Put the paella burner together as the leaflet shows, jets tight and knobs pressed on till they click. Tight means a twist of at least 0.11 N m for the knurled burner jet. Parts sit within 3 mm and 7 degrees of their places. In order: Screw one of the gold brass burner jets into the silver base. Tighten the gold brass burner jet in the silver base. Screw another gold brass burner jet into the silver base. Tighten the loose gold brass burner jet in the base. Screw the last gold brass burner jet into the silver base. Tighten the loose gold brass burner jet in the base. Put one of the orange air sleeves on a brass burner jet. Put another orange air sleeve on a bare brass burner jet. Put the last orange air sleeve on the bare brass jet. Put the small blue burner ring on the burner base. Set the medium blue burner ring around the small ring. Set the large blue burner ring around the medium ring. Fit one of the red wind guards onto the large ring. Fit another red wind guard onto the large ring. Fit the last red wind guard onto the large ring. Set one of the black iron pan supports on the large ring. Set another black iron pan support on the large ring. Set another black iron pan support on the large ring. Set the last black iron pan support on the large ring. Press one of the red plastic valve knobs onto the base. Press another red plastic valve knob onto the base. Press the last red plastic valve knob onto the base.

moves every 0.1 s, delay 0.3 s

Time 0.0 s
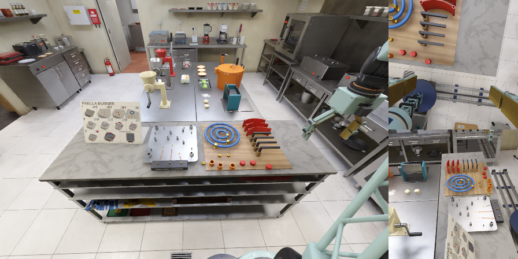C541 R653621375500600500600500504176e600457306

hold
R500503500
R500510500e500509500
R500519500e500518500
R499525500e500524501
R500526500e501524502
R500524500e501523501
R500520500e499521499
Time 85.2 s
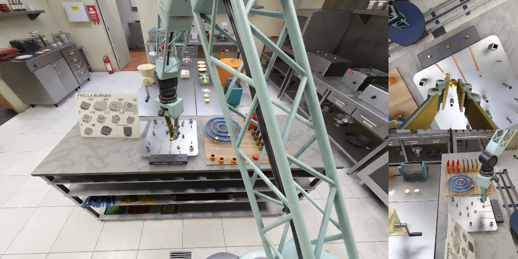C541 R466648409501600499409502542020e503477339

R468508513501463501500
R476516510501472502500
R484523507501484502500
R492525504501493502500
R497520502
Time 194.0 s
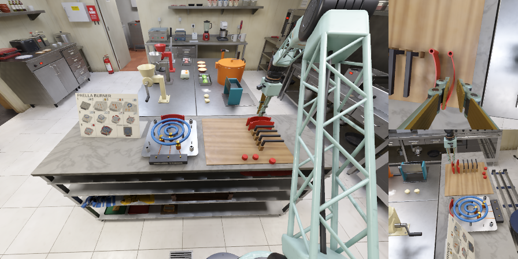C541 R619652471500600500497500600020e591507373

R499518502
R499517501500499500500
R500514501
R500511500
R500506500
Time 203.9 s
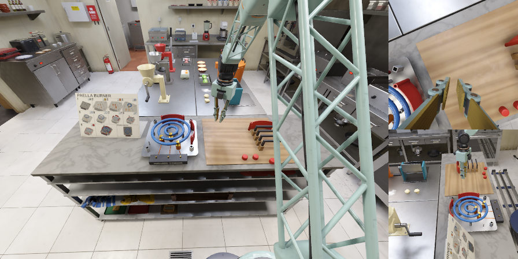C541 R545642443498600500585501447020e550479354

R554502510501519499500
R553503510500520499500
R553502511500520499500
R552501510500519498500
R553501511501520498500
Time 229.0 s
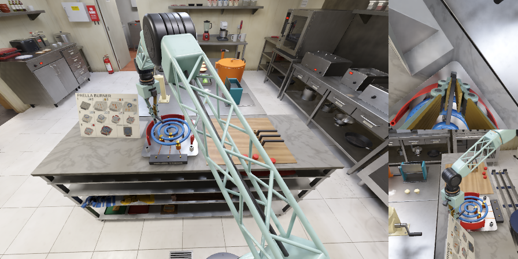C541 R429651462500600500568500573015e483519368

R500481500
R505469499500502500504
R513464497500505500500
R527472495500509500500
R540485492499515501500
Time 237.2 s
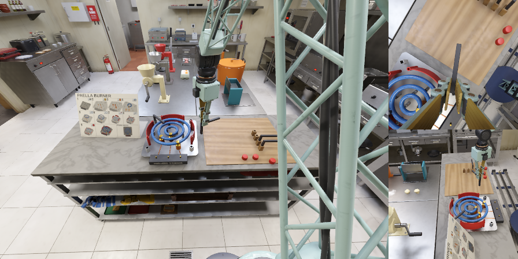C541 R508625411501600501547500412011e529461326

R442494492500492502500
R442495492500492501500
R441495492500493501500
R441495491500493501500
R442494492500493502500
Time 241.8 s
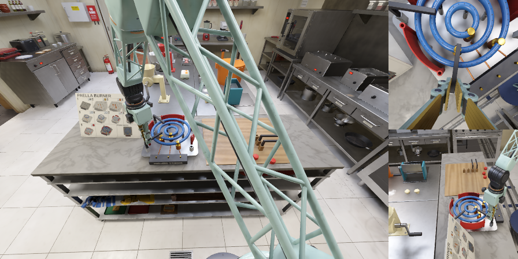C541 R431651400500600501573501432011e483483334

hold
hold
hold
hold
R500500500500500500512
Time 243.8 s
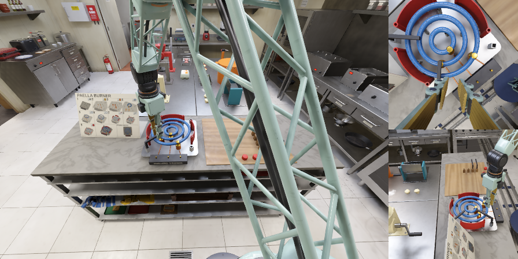C541 R454637400498600501566502425027e503469328

R557502501500508498500
R556501502500507498500
R557501501499507498500
R557502501499507498500
R557502501500507498500
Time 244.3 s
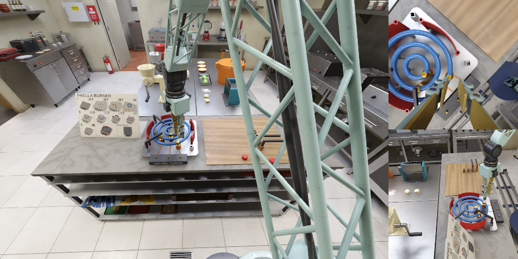C541 R483638401498600501556502417027e519465328

R557501501500507498500
R557501501500507498500
R557502502499507498500
R558502502500508498500
R558503502500508498500
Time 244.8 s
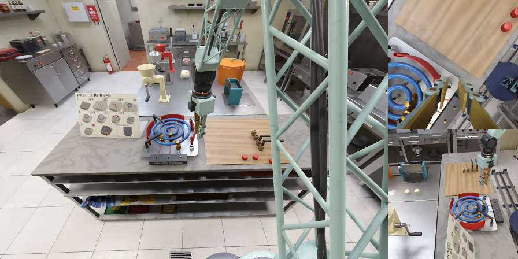C541 R512638402497600501545502411027e534462329

R557502501500507498500
R557501501499507498500
R557502502499507498500
R558502502500507498500
R557502502500507498500
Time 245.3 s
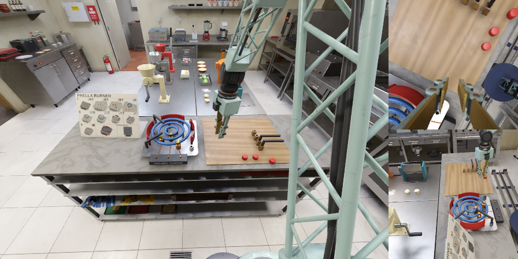C541 R542639403497600501533502406027e550461330

R557501501500507498500
R557502502500507498500
R558502502500508498500
R558502502499508498500
R558502502499507498500
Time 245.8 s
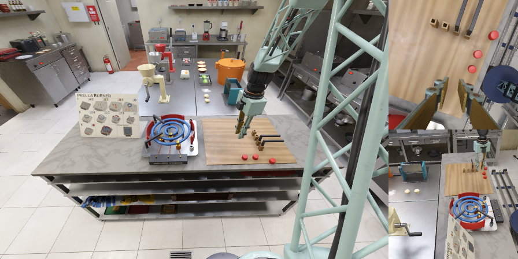C541 R571640404496600500521501402027e566462331

R557503502500507497500
R552508501500507497500
R543513502500506498500
R528517502
R513517501
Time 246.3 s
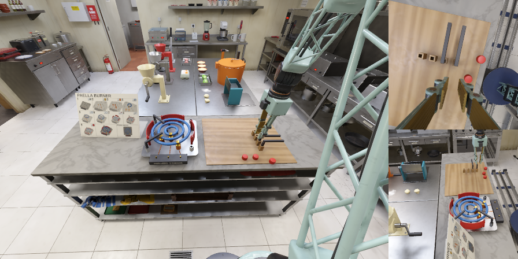C541 R600641404496600500508501400027e582466333

R502512501
R500505501
hold
hold
hold
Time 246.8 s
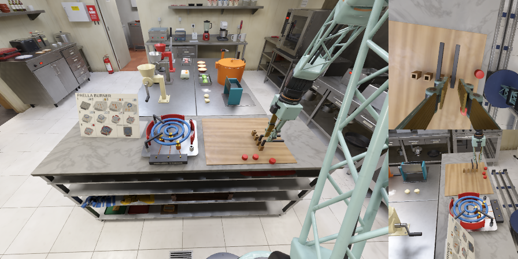C541 R609648405497600500504500400027e587470337

hold
R500508500
R499515500500500499500
R499519500
R499515500
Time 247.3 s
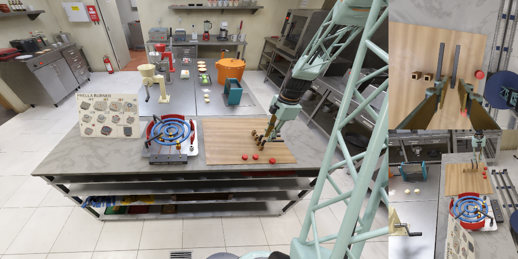C541 R610648405498600500504500400027e587470337

R500508500
hold
hold
R500500500500500500472
hold
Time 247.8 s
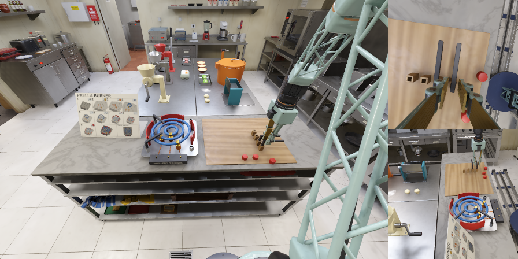C541 R609655405498600500504500400027e588473341

hold
hold
hold
hold
hold
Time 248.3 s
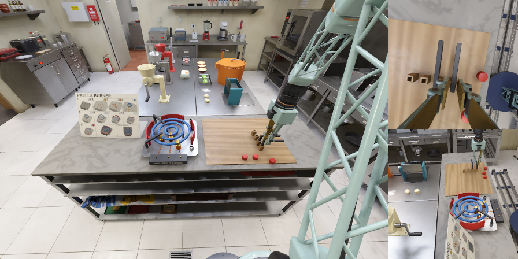C541 R609654405498600500504500400011e588473341

hold
R500488500
R499474500
R495458499500499500500
R487454500500495500500
R469465499500484501500
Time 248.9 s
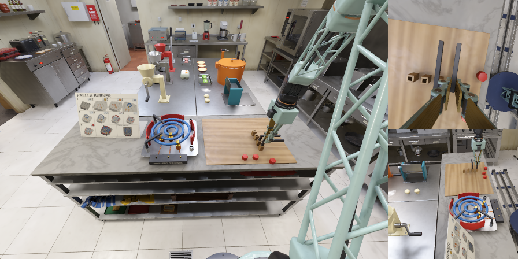C541 R609650405499600500504500400011e586471338

R454481499500472500500
R445495500500466500500
R442497499499466500500
R443498499500467501500
R443499499500467501500
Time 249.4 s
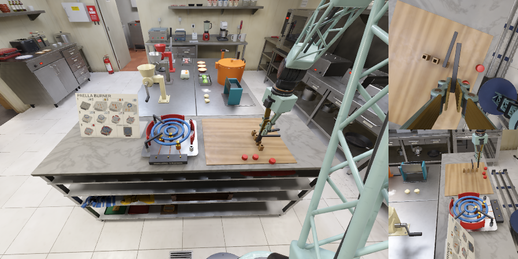C541 R593636404500600501537501407011e574462329

R443498499500467502500
R443498499500467502500
R442498499500467502500
R442499499500467501500
R442498499499467501500
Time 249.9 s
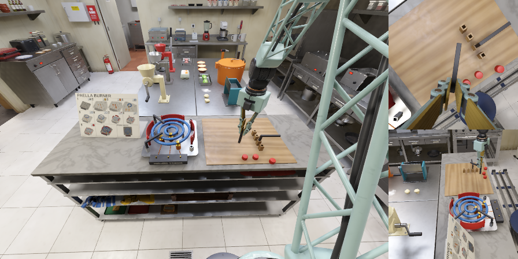C541 R563635404501600501582500443011e558460327

R443499499499467502500
R443499499499467502500
R443499499500467502500
R442498499500467502500
R442498499500467502500
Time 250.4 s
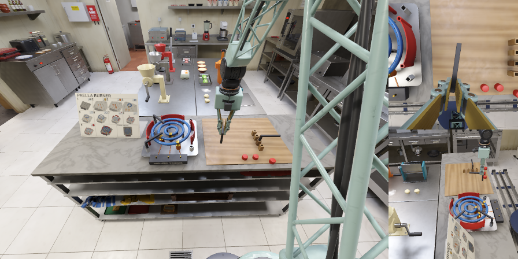C541 R534635403501600500600499499011e543460327

R442498500500467502500
R444500499500468502500
R450504499500471502500
R459511500500475502500
R475516500500485502500
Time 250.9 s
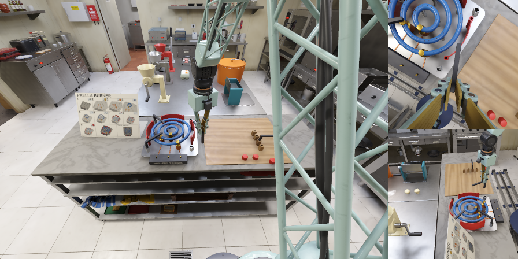C541 R505634402502600500583498555011e527462327

R489516501
R498510501
hold
hold
hold
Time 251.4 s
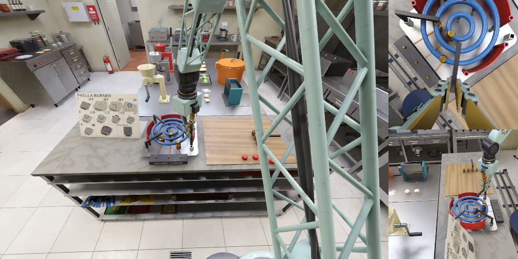C541 R493640402501600500568499573011e520466330

hold
R500500499
R500502499
R500504499501499501500
R500505499
R500505499
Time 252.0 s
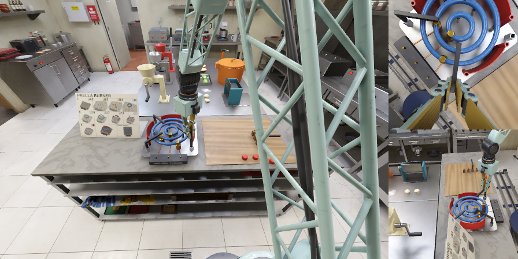C541 R493641402500600500568500573011e520466331

R500505500
R500505501
R500505501
R500505500
R500506500
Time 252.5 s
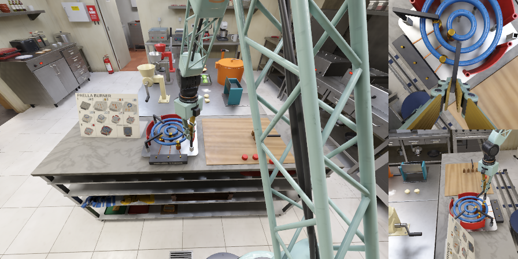C541 R493644402499600501568500574011e520467332

R500505500
R500505501
R500506500
R500506500
R500506500
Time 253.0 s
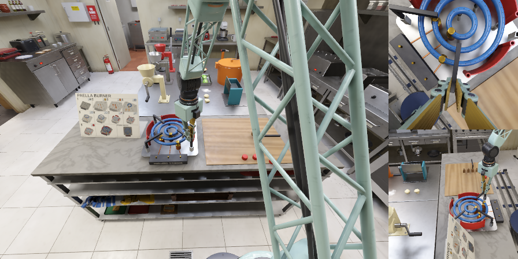C541 R493647402500600501568500574011e519468334

R500505500
R500504500
R500502500
R500502500
R500503500
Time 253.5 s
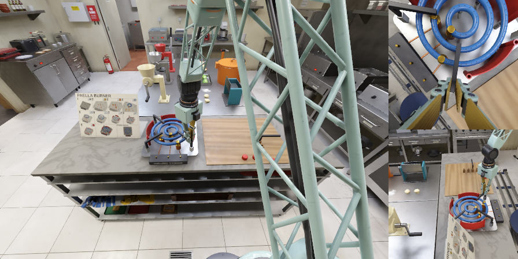C541 R493650402499600501568500574011e519470336

R500503500
R499503500
R500499500
hold
hold
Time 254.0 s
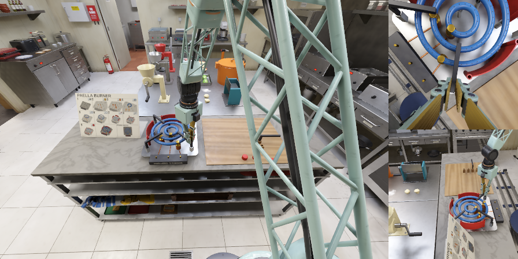C541 R493651402500600501568500574011e518470337

R500500500
hold
hold
R500500500500500500513
hold
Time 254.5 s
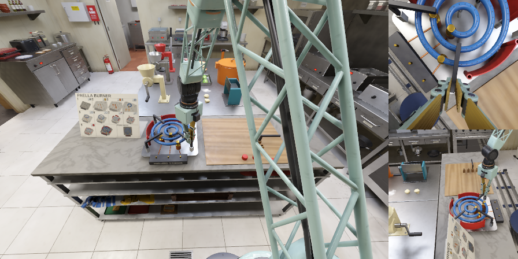C541 R493651402499600501568500574011e518470337

hold
hold
hold
hold
R500499500
R500491500
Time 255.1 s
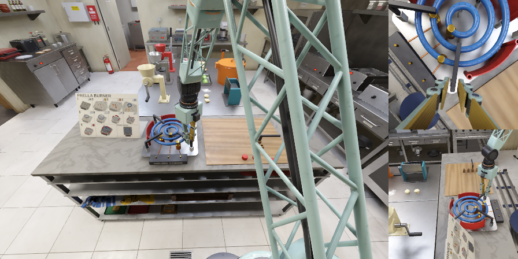C541 R493651402499600501568500574024e518470337

R500479500
R509468501500499500500
R520464502500496500504
R536474505499493500500
R548489506499491500500
R555501507499490500500
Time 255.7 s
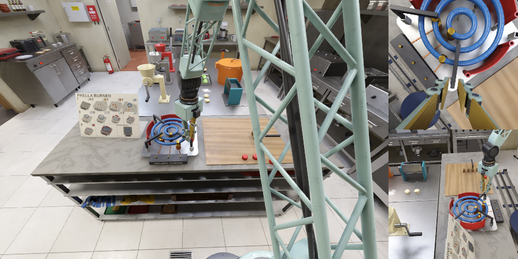C541 R495642402499600501567499574024e523464330

R557503506500489499500
R556502506500489499500
R555503507500490498500
R556503507500490498500
R555502506501490498500
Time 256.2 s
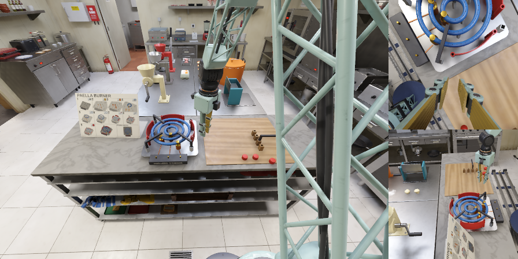C541 R520637405498600501553500585028e538462330

R556502506501489498500
R556503506500489498500
R556503506500489498500
R556503506500490498500
R556502506500490498500
